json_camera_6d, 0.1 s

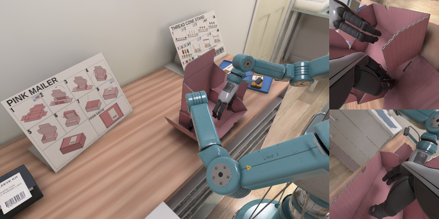R 259 11 960, 2 74 67, -71 48 -52, 69, tips 15 6 124, 21 90 125, 4 90 125. L 113 65 948, -37 62 69, -63 38 -68, 0, tips 15 -39 124, 22 -52 125, 5 -50 123. Base. Camera 698, 0 -76 -65
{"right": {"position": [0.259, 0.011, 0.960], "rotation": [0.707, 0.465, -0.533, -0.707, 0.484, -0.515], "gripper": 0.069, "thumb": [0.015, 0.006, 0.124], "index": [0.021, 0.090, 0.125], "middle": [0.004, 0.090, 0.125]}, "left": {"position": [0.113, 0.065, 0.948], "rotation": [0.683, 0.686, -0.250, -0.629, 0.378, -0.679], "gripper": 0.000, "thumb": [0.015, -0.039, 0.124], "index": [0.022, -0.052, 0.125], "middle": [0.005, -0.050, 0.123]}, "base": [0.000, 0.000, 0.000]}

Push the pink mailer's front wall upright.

{"right": {"position": [0.273, -0.003, 0.924], "rotation": [0.712, 0.498, -0.495, -0.702, 0.487, -0.519], "gripper": 0.057, "thumb": [0.015, 0.012, 0.124], "index": [0.021, 0.084, 0.125], "middle": [0.004, 0.085, 0.125]}, "left": {"position": [0.112, 0.071, 0.950], "rotation": [0.690, 0.674, -0.264, -0.627, 0.374, -0.683], "gripper": 0.000, "thumb": [0.020, -0.067, 0.111], "index": [0.019, -0.035, 0.116], "middle": [0.005, -0.046, 0.123]}, "base": [0.000, 0.000, 0.000]}
